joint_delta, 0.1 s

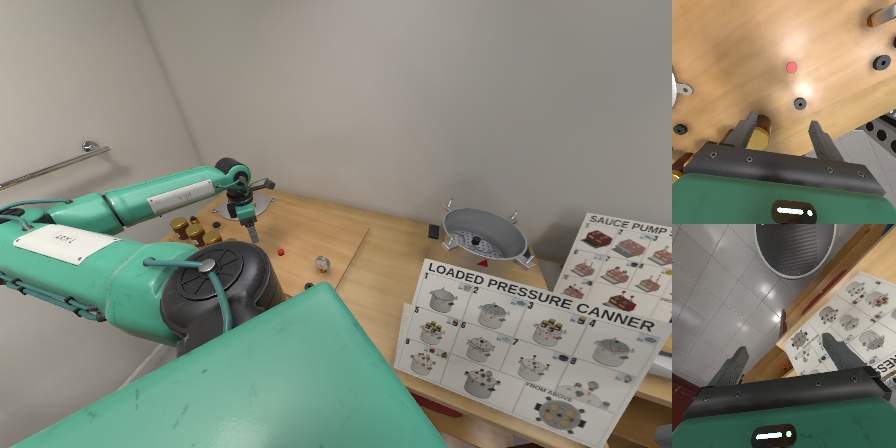R joints 106 44 -82 129 -69 97 -93, 397 -148 1146, 0 0 -100, 0 100 0, 110. L joints 94 134 -100 117 -95 85 -24, 159 672 954, 1 -1 -100, -13 -99 1, 76. Torso joints 656. Base. Head 57 41. Camera 98 72 1455, 41 63 -66, 84 -54 0

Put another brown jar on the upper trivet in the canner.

R498500499501498499500500 L502541486452493485414500 T502 B500500500 E500500
